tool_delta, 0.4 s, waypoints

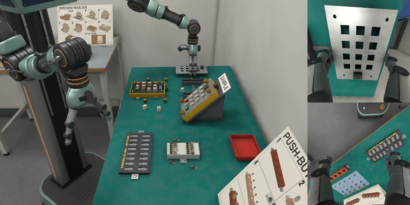R -219 477 628, 0 100 0, 61 0 80, 126, tips 0 -75 146, 12 74 147, -12 74 147. L 193 649 1382, 0 100 0, 5 0 100, 120, tips 0 69 146, 12 -68 147, -12 -68 147. Base. Camera 679, -2 54 84, 100 4 0

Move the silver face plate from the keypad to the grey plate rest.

R500500500500500500500 L500499469500500500506t500505500i500497500m500497500 B500500500
